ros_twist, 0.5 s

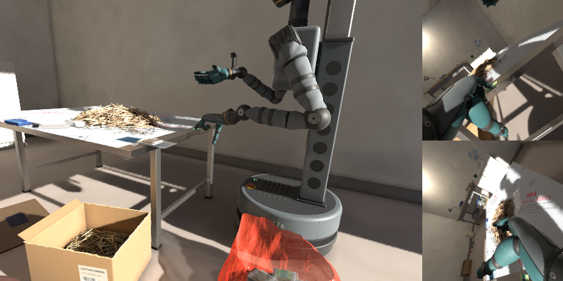R 474 -36 750, 20 98 7, 93 -16 -32, 96, tips 15 -12 123, 21 106 124, 4 106 125, -13 107 122, -28 104 102. L 368 143 465, 50 -6 -86, -86 11 -50, 68, tips 15 11 123, 15 -101 125, 6 -44 74, -10 -40 66, -21 -39 60. Camera -65 1007 670, 41 -88 -24, -90 -43 5

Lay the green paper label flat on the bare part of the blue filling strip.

right_twist: {linear: {x: 0.000, y: 0.000, z: 0.000}, angular: {x: 0.00, y: 0.00, z: 0.00}}
right_gripper: {position: 0.096}
right_thumb: {thumb_x: 0.000, thumb_y: 0.000, thumb_z: 0.000}
right_index: {index_x: 0.000, index_y: 0.000, index_z: 0.000}
right_middle: {middle_x: 0.000, middle_y: 0.000, middle_z: 0.000}
right_ring: {ring_x: 0.000, ring_y: 0.000, ring_z: 0.000}
right_little: {little_x: 0.000, little_y: 0.000, little_z: 0.000}
left_twist: {linear: {x: -0.025, y: -0.003, z: 0.001}, angular: {x: 0.00, y: 0.00, z: 0.06}}
left_gripper: {position: 0.054}
left_thumb: {thumb_x: 0.000, thumb_y: 0.000, thumb_z: 0.000}
left_index: {index_x: 0.000, index_y: 0.000, index_z: 0.000}
left_middle: {middle_x: 0.000, middle_y: 0.000, middle_z: 0.000}
left_ring: {ring_x: 0.000, ring_y: 0.000, ring_z: 0.000}
left_little: {little_x: 0.000, little_y: 0.000, little_z: 0.000}
